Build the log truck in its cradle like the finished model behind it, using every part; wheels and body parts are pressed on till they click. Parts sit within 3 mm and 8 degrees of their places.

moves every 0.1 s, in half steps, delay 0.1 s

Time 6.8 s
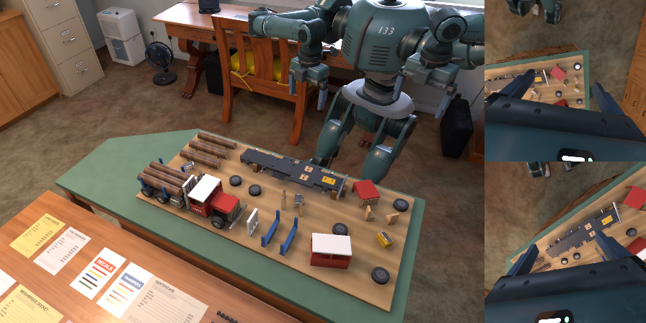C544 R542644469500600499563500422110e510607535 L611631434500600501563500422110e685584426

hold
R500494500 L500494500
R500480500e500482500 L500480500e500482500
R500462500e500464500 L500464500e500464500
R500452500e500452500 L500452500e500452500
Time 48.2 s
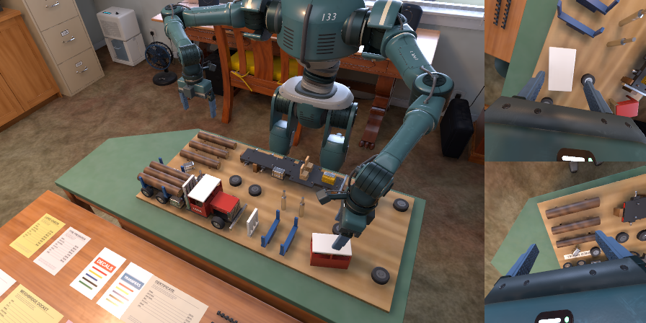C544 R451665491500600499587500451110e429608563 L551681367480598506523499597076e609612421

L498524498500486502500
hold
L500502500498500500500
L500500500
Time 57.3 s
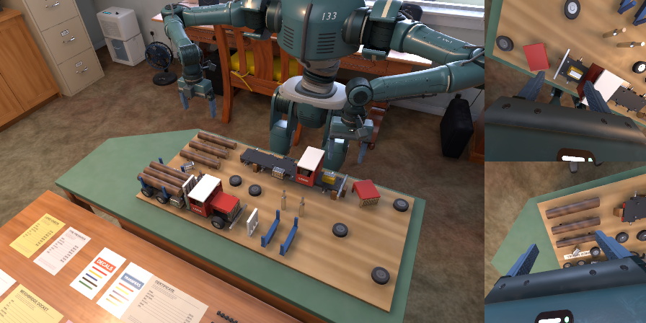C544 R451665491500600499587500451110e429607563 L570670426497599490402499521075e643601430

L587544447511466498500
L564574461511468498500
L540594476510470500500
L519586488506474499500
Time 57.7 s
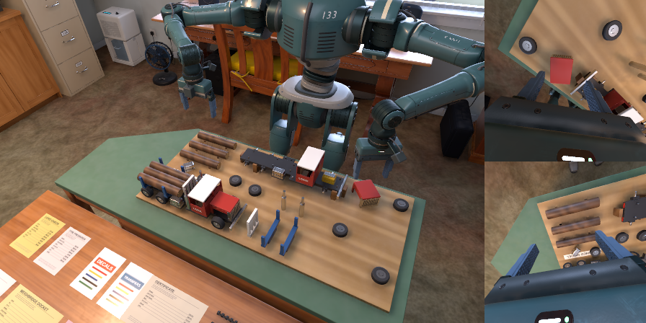C544 R451665491500600499587500451110e429607563 L586682416500600497400499497075e655604438

L508562493504482499500
L500532500502490500500
L500512502
L500502500
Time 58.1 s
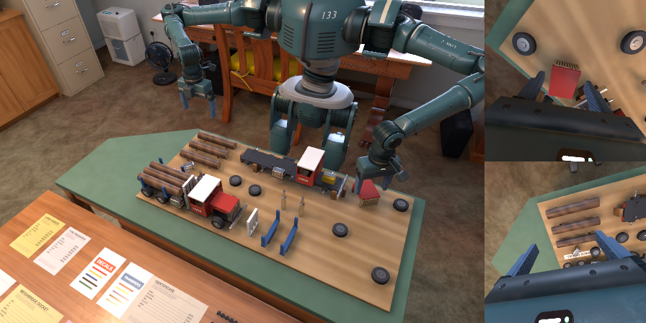C544 R451665491500600499587500451110e429607563 L588693415499600501401500485075e653608437

hold
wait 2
L500510500500502500500
L500522502
L500534502500502500500
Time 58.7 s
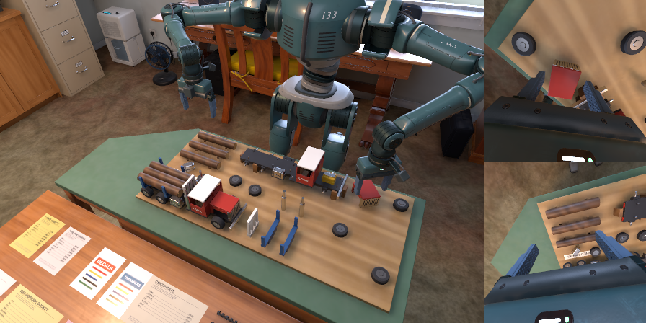C544 R451665491500600499587500451110e429607563 L588694415499600500401499486075e653608437

L500538500
L500530500
L500520500
hold
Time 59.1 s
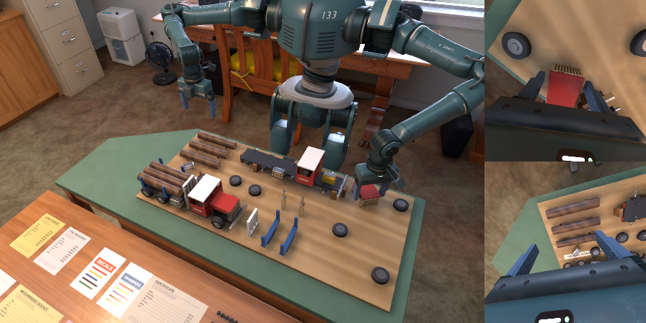C544 R451665491500600499587500451110e429607563 L588701415499600501401499487075e651611435

L500504500
hold
L500500500500500500469
hold
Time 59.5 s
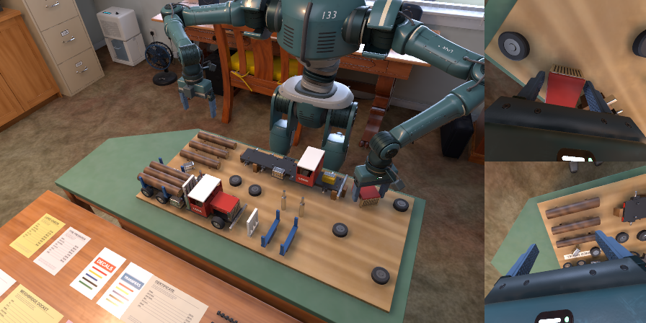C544 R451665491500600499587500451110e429607563 L588702415499600500401499487075e651611435

hold
hold
hold
hold
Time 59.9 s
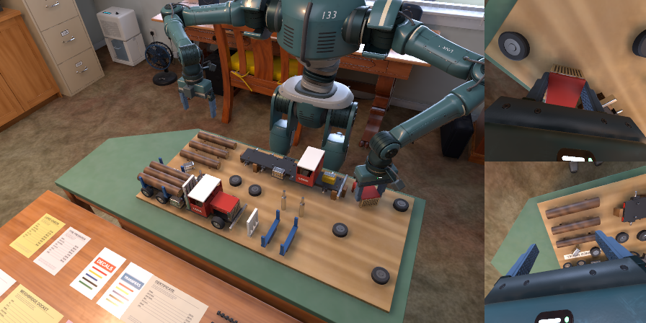C544 R451665491500600499587500451110e429607563 L588702415499600500401499487057e651611435

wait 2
L500482500500498500500
L500460500500492500500
L495428503500468500500
L489404506500444500500
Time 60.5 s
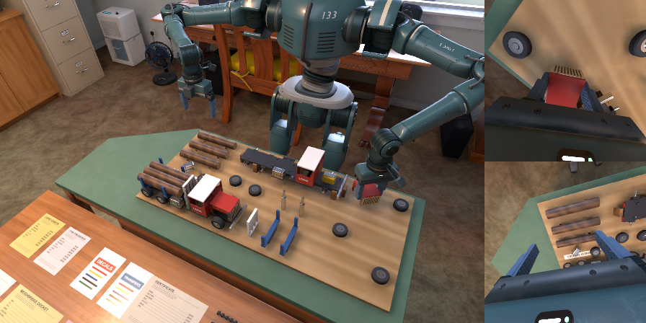C544 R451665491500600499587500451110e429607563 L588698415499600500401499484057e652610436

L470398516502432500500
L451412528502430500500e479474483
L426446539500430498500
L412484544500430498500
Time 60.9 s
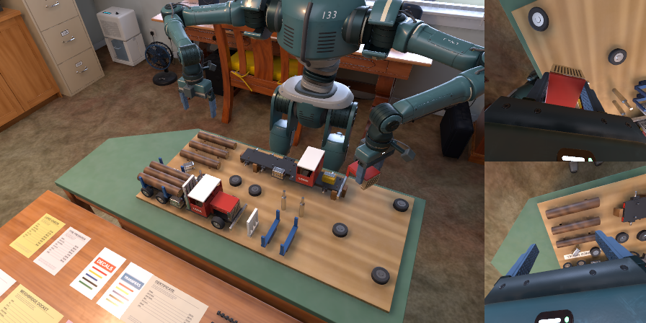C544 R451665491500600499587500451110e429607563 L582679418499600500418499443057e653605436

L421526542502440500500
L444552531500454502500
L469554518500474502500
L486540507
